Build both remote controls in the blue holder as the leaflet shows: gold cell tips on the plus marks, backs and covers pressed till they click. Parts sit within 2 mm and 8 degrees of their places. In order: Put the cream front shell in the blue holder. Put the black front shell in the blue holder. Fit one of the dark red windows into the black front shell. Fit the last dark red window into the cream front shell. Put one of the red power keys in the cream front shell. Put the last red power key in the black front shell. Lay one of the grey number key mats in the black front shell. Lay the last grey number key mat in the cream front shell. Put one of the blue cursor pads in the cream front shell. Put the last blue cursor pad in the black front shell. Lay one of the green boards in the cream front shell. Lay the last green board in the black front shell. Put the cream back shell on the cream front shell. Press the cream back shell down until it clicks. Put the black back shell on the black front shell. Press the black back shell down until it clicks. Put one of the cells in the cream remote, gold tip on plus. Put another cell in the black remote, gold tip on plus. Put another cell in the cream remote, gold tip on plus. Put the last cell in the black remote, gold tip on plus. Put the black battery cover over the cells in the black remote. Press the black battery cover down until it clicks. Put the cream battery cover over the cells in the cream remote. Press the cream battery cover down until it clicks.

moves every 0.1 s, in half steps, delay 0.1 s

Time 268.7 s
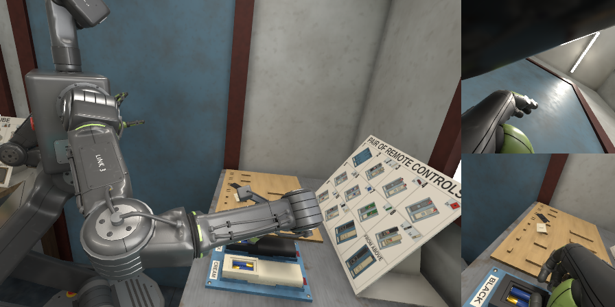C520 R518598376468593517510485598007t518531607i518563608m506543574r490541565l478540558e464559321 L408544483582451529549587508096t515512623i521394624m504394625r487393622l472396602e308587459

R499488508500502500500t499490500i499510500
R499466520500504500500l501499501e502484493
R497456548497512500500
R496464586493522498500
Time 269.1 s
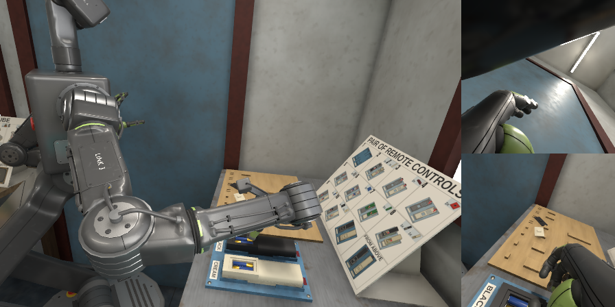C520 R517592381469593518514486598021t517522607i517572608m506543574r490540566l479539559e465557320 L408544483582451529549587508096t515512623i521394624m504394625r487393622l472396602e308587459

R496478613492528497500
R496488623493530495500
R496496626493532495500
R495502624495532497500e540510537
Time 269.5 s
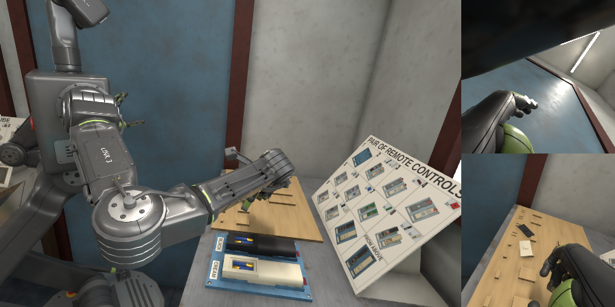C520 R516590406474595517534492594022t517521607i517573608m506543574r491540566l479539559e470553322 L408544483582451529549587508096t515512623i521394624m504394625r487393622l472396602e308587459

R495506624493532498500e542548559
R496510626493532498500
R496516626493530498500
R496520626493530498500
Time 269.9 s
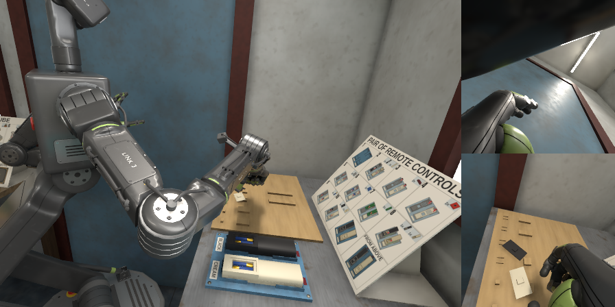C520 R515592432479596517555498584022t517521607i517573608m506543574r491540566l479539559e480564338 L408544483582451529549587508096t515512623i521394624m504394625r487393622l472396602e308587459

R497524615493528498500
R498530598495524497500
R498534571496518498500
R497536542497512500500
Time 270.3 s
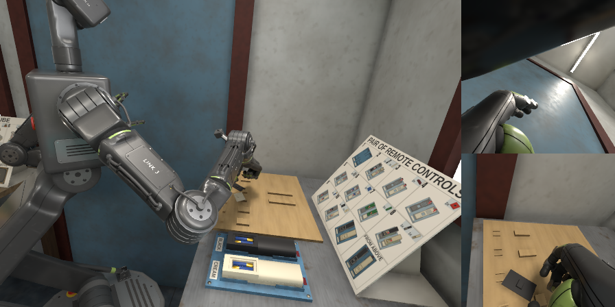C520 R515599453482597516568501573022t517521607i517573608m506543574r491540566l479539559e484575358 L408544483582451529549587508096t515512623i521394624m504394625r487393622l472396602e308587459

R497528518
hold
R501502502
hold
